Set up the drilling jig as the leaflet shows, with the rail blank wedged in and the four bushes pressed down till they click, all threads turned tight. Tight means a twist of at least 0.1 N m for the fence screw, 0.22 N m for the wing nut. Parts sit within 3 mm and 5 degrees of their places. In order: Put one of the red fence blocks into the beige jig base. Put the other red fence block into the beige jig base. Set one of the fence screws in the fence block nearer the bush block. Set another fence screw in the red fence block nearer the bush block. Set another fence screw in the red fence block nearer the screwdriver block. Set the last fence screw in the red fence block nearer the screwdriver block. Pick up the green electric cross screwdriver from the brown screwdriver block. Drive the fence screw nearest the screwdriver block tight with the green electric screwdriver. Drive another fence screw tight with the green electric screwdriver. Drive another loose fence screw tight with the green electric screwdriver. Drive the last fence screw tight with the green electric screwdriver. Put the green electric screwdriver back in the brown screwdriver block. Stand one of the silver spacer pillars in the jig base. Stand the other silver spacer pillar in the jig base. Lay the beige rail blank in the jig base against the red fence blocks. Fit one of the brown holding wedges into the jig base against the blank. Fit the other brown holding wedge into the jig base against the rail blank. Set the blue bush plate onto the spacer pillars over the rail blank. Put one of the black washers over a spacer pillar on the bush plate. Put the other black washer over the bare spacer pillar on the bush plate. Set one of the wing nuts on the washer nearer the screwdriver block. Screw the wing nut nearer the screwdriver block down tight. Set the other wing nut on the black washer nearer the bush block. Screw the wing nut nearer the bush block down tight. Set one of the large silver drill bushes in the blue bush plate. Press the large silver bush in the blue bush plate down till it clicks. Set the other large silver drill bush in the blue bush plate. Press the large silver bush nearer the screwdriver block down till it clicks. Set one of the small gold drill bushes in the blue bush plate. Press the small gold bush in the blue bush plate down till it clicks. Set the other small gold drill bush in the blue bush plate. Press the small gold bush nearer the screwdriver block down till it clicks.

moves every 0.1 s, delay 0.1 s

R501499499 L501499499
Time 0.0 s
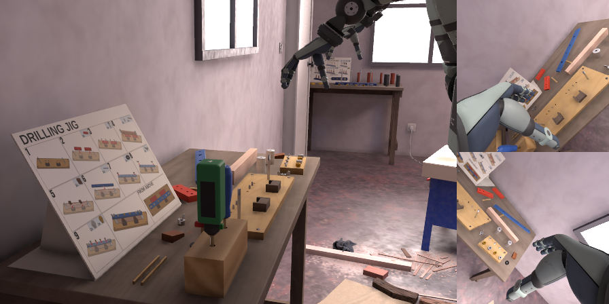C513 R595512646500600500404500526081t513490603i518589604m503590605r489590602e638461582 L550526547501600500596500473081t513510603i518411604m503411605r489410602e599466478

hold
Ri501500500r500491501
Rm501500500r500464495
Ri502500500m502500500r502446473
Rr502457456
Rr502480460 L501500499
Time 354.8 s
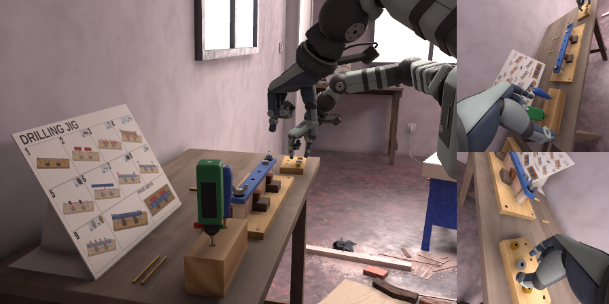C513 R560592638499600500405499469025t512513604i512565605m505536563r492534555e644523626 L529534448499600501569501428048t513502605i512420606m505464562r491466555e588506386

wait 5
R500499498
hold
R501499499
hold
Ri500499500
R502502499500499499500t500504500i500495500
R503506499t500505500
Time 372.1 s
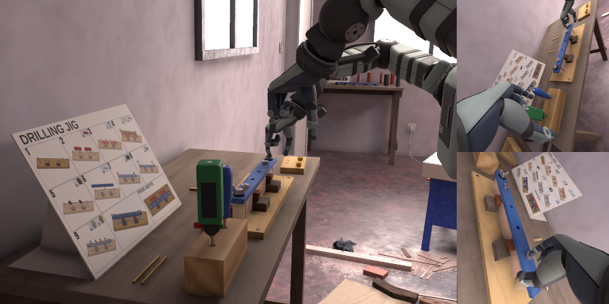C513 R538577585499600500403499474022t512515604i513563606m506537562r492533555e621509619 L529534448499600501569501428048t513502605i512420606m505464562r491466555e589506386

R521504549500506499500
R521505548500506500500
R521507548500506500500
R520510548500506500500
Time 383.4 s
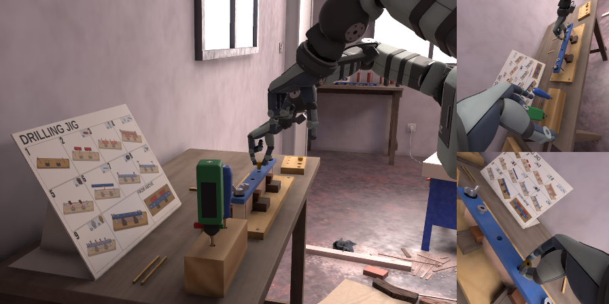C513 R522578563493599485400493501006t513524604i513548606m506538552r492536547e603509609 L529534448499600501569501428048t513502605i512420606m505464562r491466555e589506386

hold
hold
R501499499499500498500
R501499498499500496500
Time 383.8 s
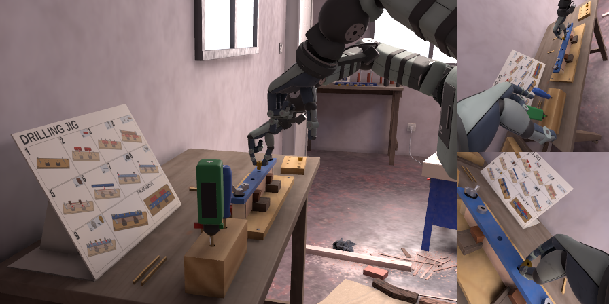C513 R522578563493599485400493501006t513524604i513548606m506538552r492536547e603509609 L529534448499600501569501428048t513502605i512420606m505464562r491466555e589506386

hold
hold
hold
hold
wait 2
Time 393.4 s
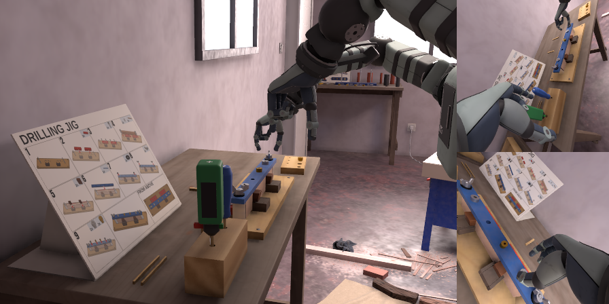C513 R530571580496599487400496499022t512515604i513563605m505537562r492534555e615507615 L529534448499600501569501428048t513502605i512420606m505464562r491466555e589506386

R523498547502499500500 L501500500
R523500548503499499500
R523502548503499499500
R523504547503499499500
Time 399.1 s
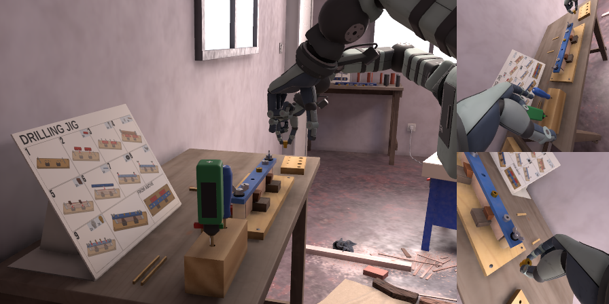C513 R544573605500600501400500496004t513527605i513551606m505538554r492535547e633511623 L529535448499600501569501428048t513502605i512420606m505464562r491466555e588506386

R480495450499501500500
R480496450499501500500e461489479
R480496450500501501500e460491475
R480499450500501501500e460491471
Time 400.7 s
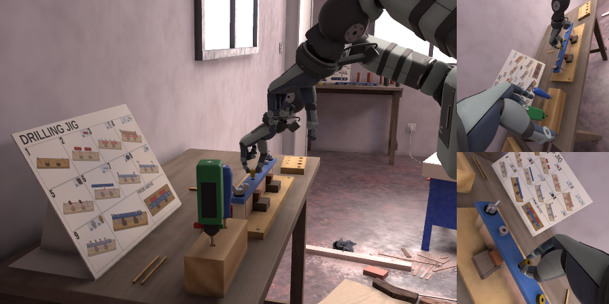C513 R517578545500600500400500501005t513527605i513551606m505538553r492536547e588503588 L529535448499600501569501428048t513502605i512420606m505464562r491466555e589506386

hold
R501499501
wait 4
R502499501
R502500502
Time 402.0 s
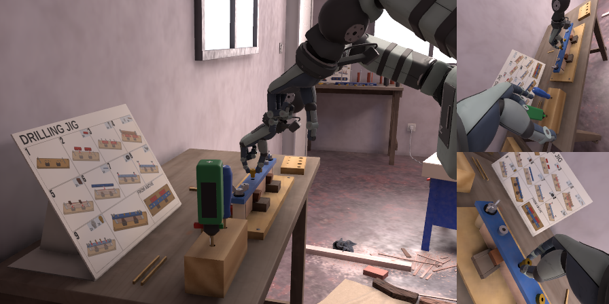C513 R517578545500600500400500501005t513527605i513551606m505538553r492536547e588503588 L529535448499600501569501428048t513502605i512420606m505464562r491466555e589506386

R502501501501500502500
R502503501
R502504501
R502505501
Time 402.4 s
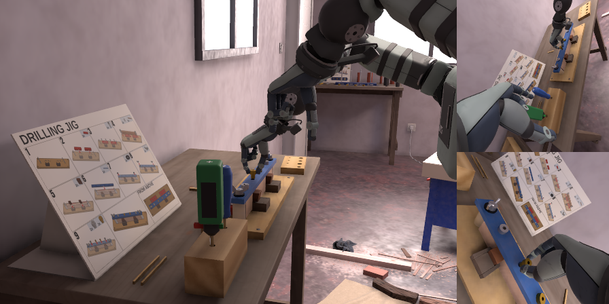C513 R518579545498600502400498501005t513527605i513551606m505538553r492536547e588503588 L529535448499600501569501428048t513502605i512420606m505464562r491466555e589506386

R501505501
R501505501e498508502
R501499501e499501499
Re500497498
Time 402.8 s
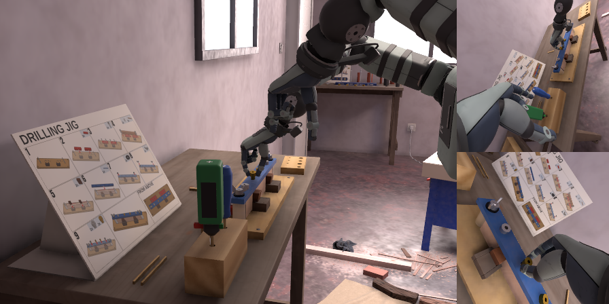C513 R517580545498600501400498501004t513528605i513551606m505538553r492536547e587504589 L529535448499600501569501428048t513502605i512420606m505464562r491466555e589506386

hold
hold
hold
hold
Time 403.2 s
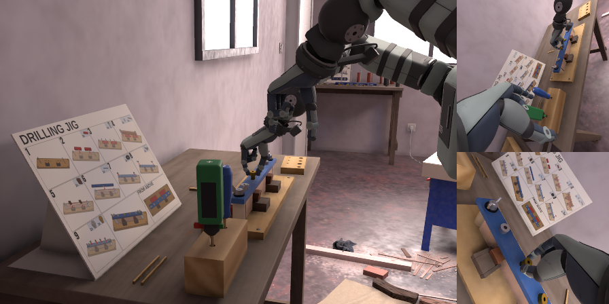C513 R517580545498600501400498501004t513528605i513551606m505538553r492536547e587503588 L529535448499600501569501428048t513502605i512420606m505464562r491466555e588506386

R502497501
R502495501
hold
hold
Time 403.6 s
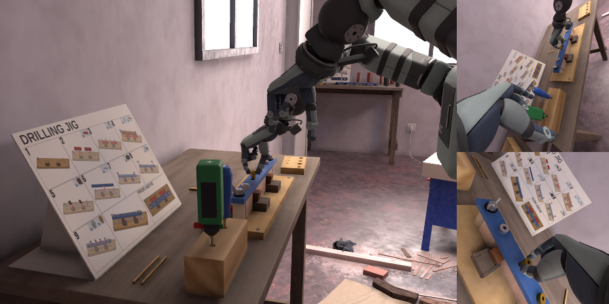C513 R518579545498600501400498501004t513528605i513551606m505538553r492536547e588503588 L529535448499600501569501428048t513502605i512420606m505464562r491466555e589506386

hold
hold
Rt501514496r500501499
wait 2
R501498501497500502500
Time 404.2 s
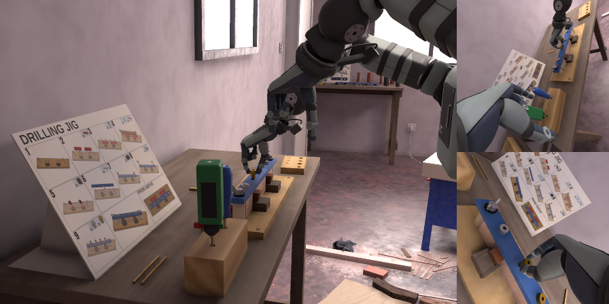C513 R518578545498600501400498501005t513527605i513551606m505538553r492536547e588503588 L529535448499600501569501428048t513502605i512420606m505464562r491466555e589506386

R501497501496500503500
R502497501497500503500
hold
R501499500
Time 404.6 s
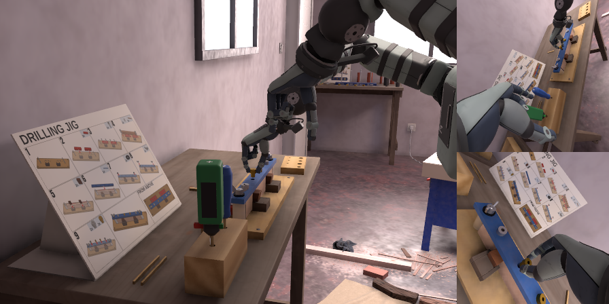C513 R518578545494600498400494501005t513527605i513551606m505538553r492537546e589503591 L529535448499600501569501428048t513502605i512420606m505464562r491466555e589506386

hold
hold
hold
hold
R501500501500500499500
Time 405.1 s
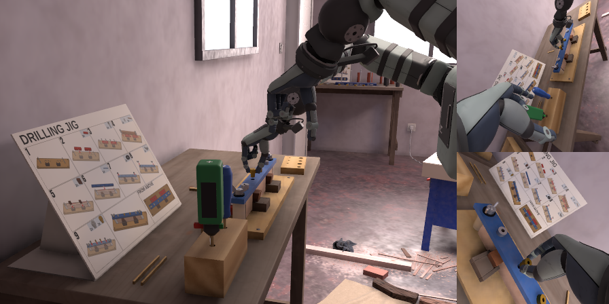C513 R517578545494600498400494501005t513527605i513551606m505538553r492537546e589503591 L529535448499600501569501428048t513502605i512420606m505464562r491466555e589506386

R501500501500500498500
R501502501500500498500
R501503500
R501505500
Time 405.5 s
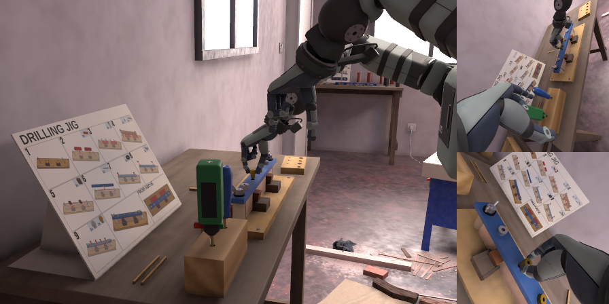C513 R517579545497600498400497501005t513527605i513551606m505538553r492537546e589503590 L529535448499600501569501428048t513502605i512420606m505464562r491466555e589506386

R501504501
R501504501
R502504501
R502503501
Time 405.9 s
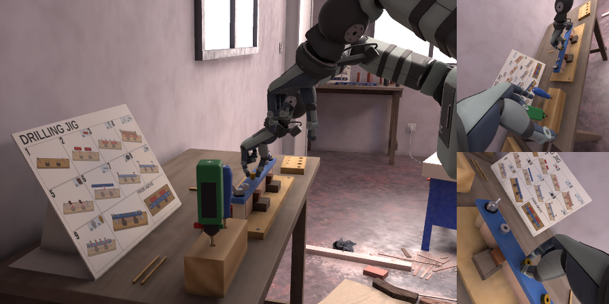C513 R517581545497600497400497501005t513527605i513551606m505538553r492537546e588505590 L529535448499600501569501428048t513502605i512420606m505464562r491466555e589506386

R501502501
hold
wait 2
Rt500507498i501493498
Rt500499500i500499500
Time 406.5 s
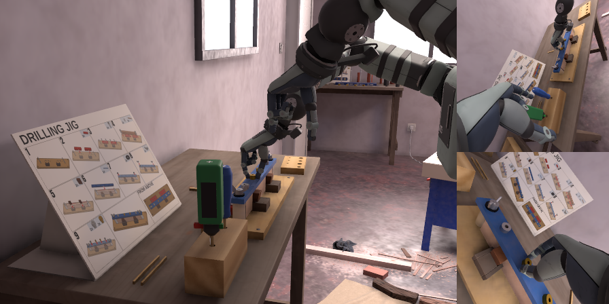C513 R517582545497600498400497501005t513527605i513551606m505538553r492537546e588505590 L529535448499600501569501428048t513502605i512420606m505464562r491466555e589506386

Ri500501500
hold
Rt500499500i500501500
Ri500501500
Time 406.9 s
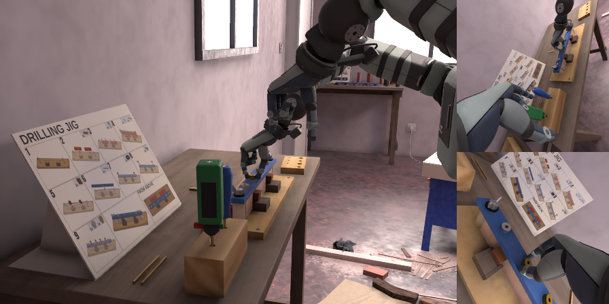C513 R517582545497600498400497501007t513526605i513553606m505538553r492537546e588505590 L529535448499600501569501428048t513502605i512420606m505464562r491466555e589506386

Rt500495500i499504500
hold
Rt501495500i500502500
Rt500499500m500499502r500499502
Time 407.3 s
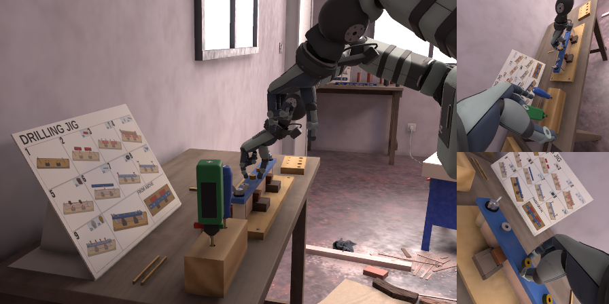C513 R517582545497600498400497501013t513522605i512557606m505538553r492537546e588505590 L529535448499600501569501428048t513502605i512420606m505464562r491466555e589506386

Rt500501499m500499503r500498505
Rm500499506r500498506
Rt500502500m500500503r500498505
Ri500499499m500498504r500499504
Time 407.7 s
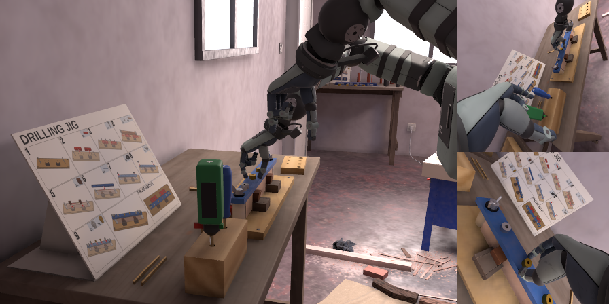C513 R517582545497600498400497501012t513522604i513557606m505537556r492535551e588505590 L529535448499600501569501428048t513502605i512420606m505464562r491466555e589506386

R501497500500500499500m500499503r500500503
R501493500502500498500m500499503
R501490500503500498500m500500502
R501490500
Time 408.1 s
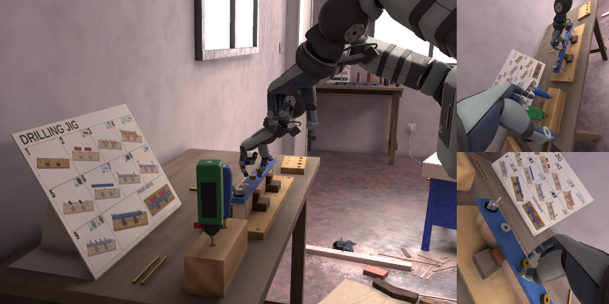C513 R517580545499600499400499501010t513523605i513556605m505536561r492534555e588504589 L529535448499600501569501428048t513502605i512420606m505464562r491466555e589506386

R501492500m500501501
Rm500501501
Rm500501501
hold
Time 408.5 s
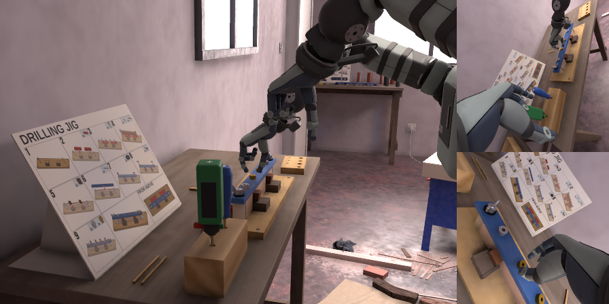C513 R517578545500600500400500501011t513523605i513556605m505536562r492534555e588502588 L529535448499600501569501428048t513502605i512420606m505464562r491466555e589506386

hold
Rt500505499i500498500
R501499501500500499500t499506499i500496500
Rt499506500
Ri500496500
Rt500503500i500496500
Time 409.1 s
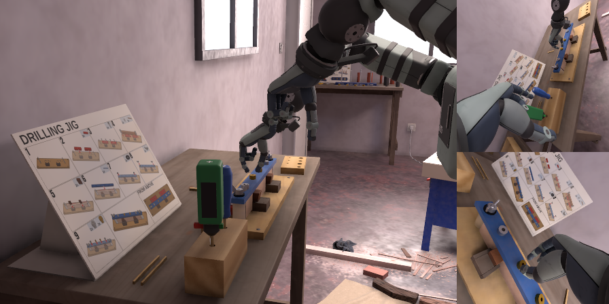C513 R517578545501600500400501501004t512528604i513553605m505537562r492534555e588502588 L529535448499600501569501428048t513502605i512420606m505464562r491466555e589506386

Rt500505500i500496500
R502501501t500505500i500496500
R502503501t500505500i500496500
R501505501t500505500i500496500
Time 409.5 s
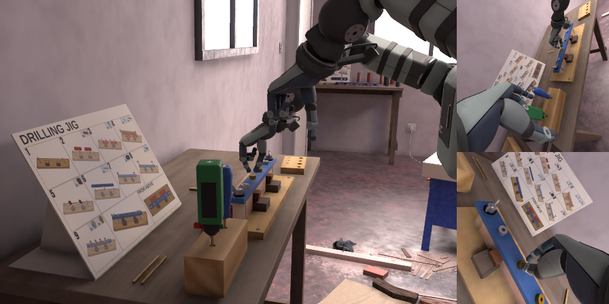C513 R517578545501600500400501501000t512532605i513549605m505537562r492534555e588502588 L529535448499600501569501428048t513502605i512420606m505464562r491466555e589506386

R501505501t500503500i500495500
R501505500t500502499i500497499
R502507501t501513495i502487495m500500499r500500499
R502510501t503519492i504481491m500500497r500500498
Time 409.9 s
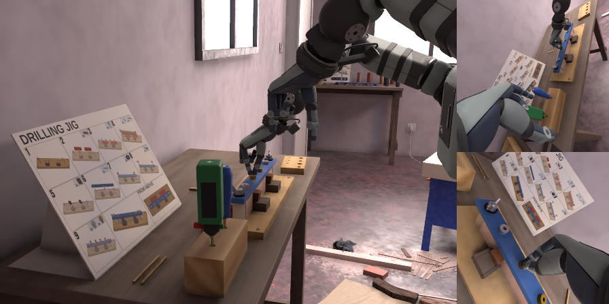C513 R517579545500600500400500501000t512535605i514546606m505537562r492534555e587503588 L529534448499600501569501428048t513502605i512420606m505464562r491466555e589506386

R501512502t504527487i505476487r500500497
R501514502t504525488i505478488m500500497
R501516503t508539472i509465471m500500497r500500498
R501518505i509466472r500500498
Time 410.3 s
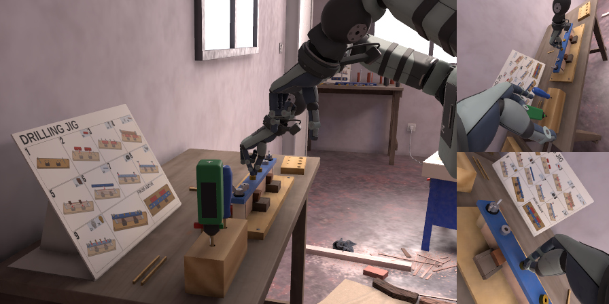C513 R518579544499600500400499501000t509536604i514541605m505537559r492534553e587503588 L530534448499600501569501428048t513502605i512420606m505464562r491466555e588506386

R499520506i508472475m500500497r500500498
R496497500499500500500t508521486i502498498m500500498r500500498
Rt506513493i500509508m500501498r500500498
Rt503501499i497513511m500501498r500500498
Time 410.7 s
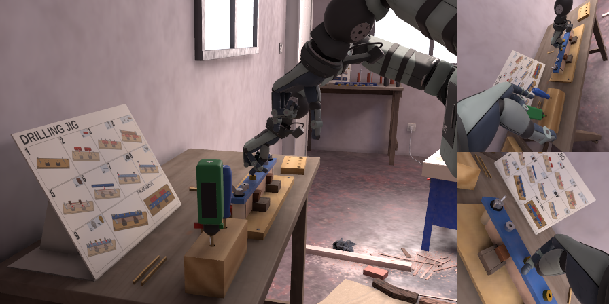C513 R519581544500600500400500501000t509552596i520516588m505539556r492534550e587504587 L530534448499600501569501428048t513502605i512420606m505464562r491466555e588506386

Rt502493503i499517512m500501498r500501498
Rt501486505i499521512m500501498r500501498
Rm500498500
Rt500488504i502513505r500501500
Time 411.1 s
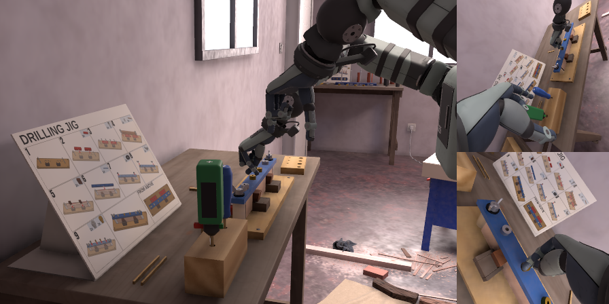C513 R517581544500600499400500501000t509550597i516527598m505542555r492535548e587503587 L528535448499600501569501428048t513502605i512420606m505464562r491466555e589506386

Rt500480505i500518505m500497503r500500503
Rt497466504i500533505m500498504r500499504
Rt498460502i501542504m500498506r500499505
Rt503470500i499541500m500498505r500499505 L501500501
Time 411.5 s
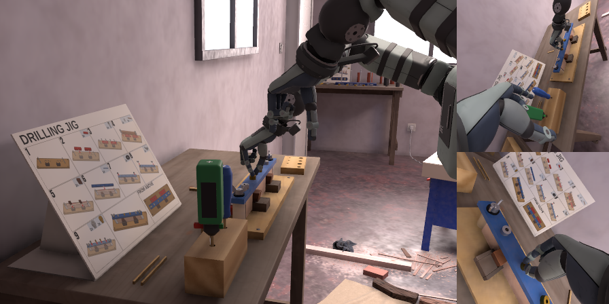C513 R517579544500600499400500501003t507526604i517545606m505539557r492535550e587503587 L529535448499600501569501428048t513502605i512420606m505464562r491466555e588506386

Rt505485499i498518498r500499504
Ri496505498
Rt502500500i497499500
Ri498498500
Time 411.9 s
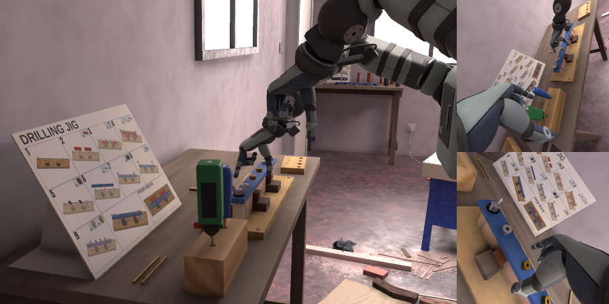C513 R517580544500600499400500501048t511498604i515582606m505537562r492533555e587503587 L529535448499600501569501428048t513502605i512420606m505464562r491466555e589506386

Rt501501500
hold
Ri500500499
hold
Rt501501500i499499499
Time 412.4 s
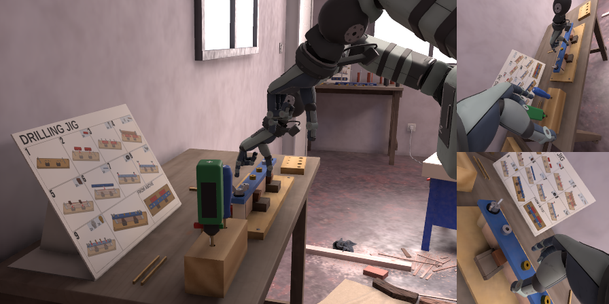C513 R517580544500600499400500501046t512499604i513579606m505537562r492533555e587503587 L529535448499600501569501428048t513502605i512420606m505464562r491466555e589506386

hold
Rt500501501
R502496501
R504489503500499500500
R508481508
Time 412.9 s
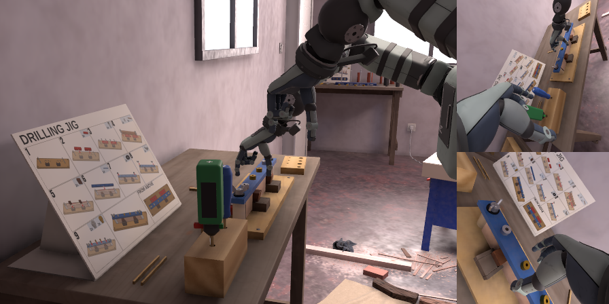C513 R517579544500600499400500501045t512500605i513578605m505537562r492533555e587503587 L529535448499600501569501428048t513502605i512420606m505464562r491466555e589506386

R516477516500498500500
R523475523500497500500
R528473528500496500500
R531471531500495500500e536491533
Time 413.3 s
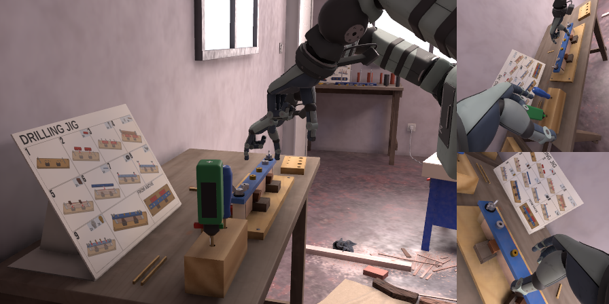C513 R525569551500600500400500497044t512500605i512578605m505537562r492533555e595497594 L529535448499600501569501428048t513502605i512420606m505464562r491466555e589506386

R532471533500496500500e539495533
R532472533500496500500
R533473533500496500500
R533474533500496500500
